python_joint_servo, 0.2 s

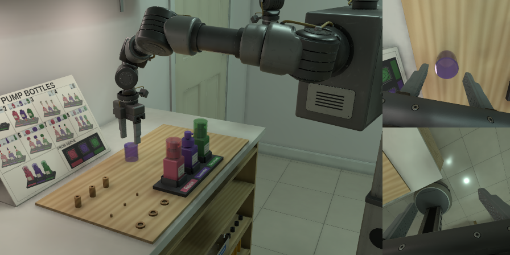R joints 130 39 -122 111 -75 27 156, 489 -312 298, 0 0 -100, 0 -100 0, 110. L joints 98 21 -127 62 -62 22 -140, 647 298 90, 0 0 -100, -100 8 0, 63. Torso joints 804. Base. Camera -285 1118 595, 59 -72 -36, -77 -63 0
right.servo_j([2.273, 0.689, -2.131, 1.934, -1.310, 0.463, 2.726])
right.gripper.move(0.110)
left.servo_j([1.710, 0.364, -2.222, 1.086, -1.079, 0.387, -2.442])
left.gripper.move(0.063)
torso.move(0.804)
base.move(0.000, 0.000, 0.000)

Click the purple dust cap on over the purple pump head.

right.servo_j([2.273, 0.689, -2.131, 1.932, -1.310, 0.463, 2.725])
left.servo_j([1.682, 0.356, -2.227, 1.064, -1.061, 0.381, -2.446])
